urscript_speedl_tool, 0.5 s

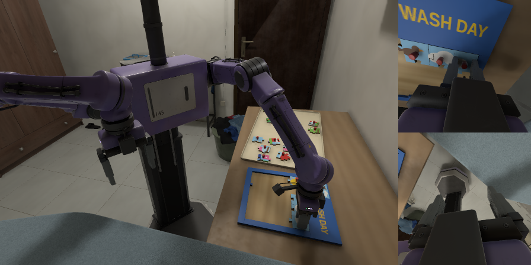R -196 354 439, 0 100 0, -84 0 -54, 94. L 286 621 472, 0 100 0, -27 0 -96, 28. Base. Camera 649, -3 50 86, 100 7 0

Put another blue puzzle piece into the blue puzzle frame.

speedl(in_tool([0.000, 0.000, 0.000, 0.00, 0.00, 0.00]), a=5) # right
rq_move(0) # right
speedl(in_tool([0.003, -0.015, -0.038, 0.00, 0.00, -0.09]), a=5) # left
rq_move(174) # left
set_base([0.000, 0.000, 0.000])
